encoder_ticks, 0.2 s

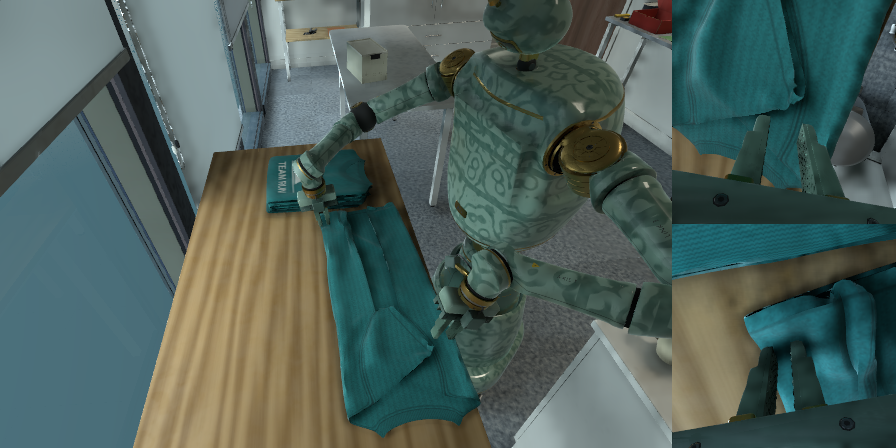R joints 64 29 -68 79 105 -114 1, 507 -185 818, -14 3 -99, -98 16 14, 14. L joints 61 83 -77 137 76 -77 -17, 375 323 895, 33 -5 -94, -93 16 -33, 26. Torso joints 319. Base. Camera 690 684 1617, -18 -71 -68, -96 28 -4
2775,2383,1278,2943,3242,755,2058,14,2747,2990,1170,3604,2908,1177,1849,26,319,0,0,2048

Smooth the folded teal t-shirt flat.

2772,2382,1279,2941,3237,759,2055,14,2747,2990,1170,3604,2909,1177,1849,26,319,0,0,2048
